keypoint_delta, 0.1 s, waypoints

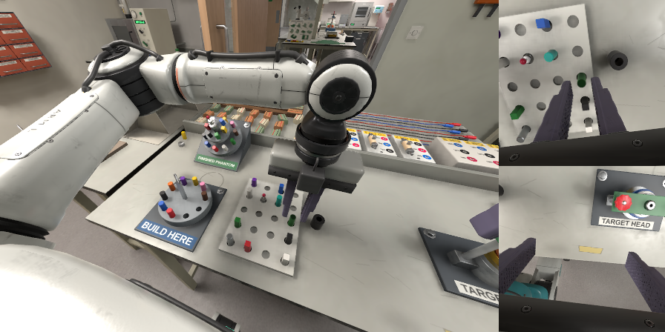R 340 180 68, 0 100 0, 93 0 -36, 128. L 99 319 196, 0 100 0, 95 0 -32, 27. Base. Head 21 43. Camera 382, 0 68 73, 100 0 0

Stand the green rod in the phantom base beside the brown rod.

R500500500 L499528501502499498502500498 B500500500 E502500
